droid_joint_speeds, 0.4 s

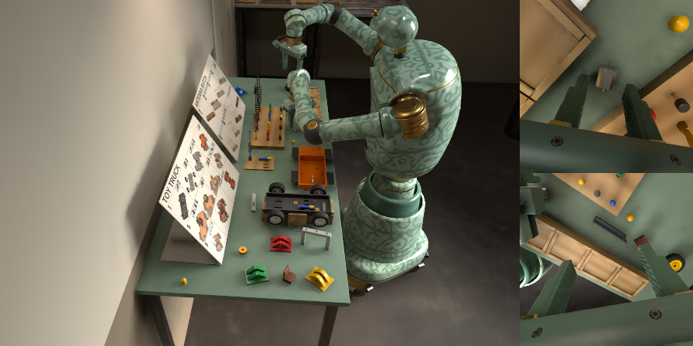R joints 123 50 -93 108 -116 121 -30, 483 -235 222, 1 0 -100, 73 -68 1, 71. L joints 80 -6 -74 82 111 -131 -108, 453 -95 42, 0 0 -100, 84 55 0, 38. Torso joints 231. Base. Camera 486 1338 1017, 6 -75 -66, -100 -8 0

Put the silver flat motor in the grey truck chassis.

[0.00, 0.00, 0.00, 0.00, 0.00, 0.00, 0.00, 0.36, -0.16, -0.01, 0.03, -0.03, -0.19, 0.02, -0.10, 0.66, 0.000, 0.000, 0.000, 0.000]
